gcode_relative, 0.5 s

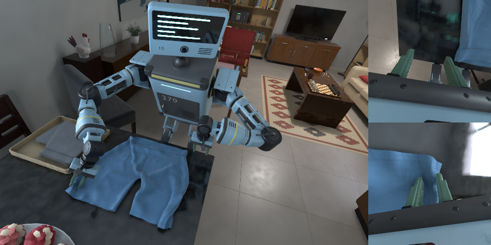R 675 -273 810, 44 -32 -84, 34 -81 48, 25. L 275 210 856, -14 0 -99, 2 -100 0, 60. Base. Camera 1035 297 1610, -77 -20 -60, -32 94 10

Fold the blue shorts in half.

T1 G91 G1 X-4.3 Y10.9 Z31.0 A0.2 B0.2 C0.0 S41.4
